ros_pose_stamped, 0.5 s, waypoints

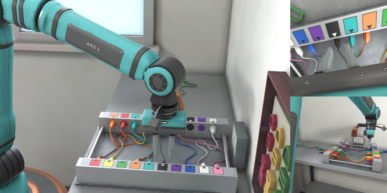R 666 -220 75, 0 0 -100, -100 -1 0, 27. Camera 712 -1121 651, -10 91 -41, 99 11 0
pose: {position: {x: 0.6662, y: -0.2204, z: 0.0748}, orientation: {x: -0.709, y: 0.705, z: -0.001, w: 0.002}}
gripper: {position: 0.0273}

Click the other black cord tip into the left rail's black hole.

pose: {position: {x: 0.6159, y: -0.0322, z: 0.0999}, orientation: {x: -0.770, y: 0.639, z: 0.001, w: 0.001}}
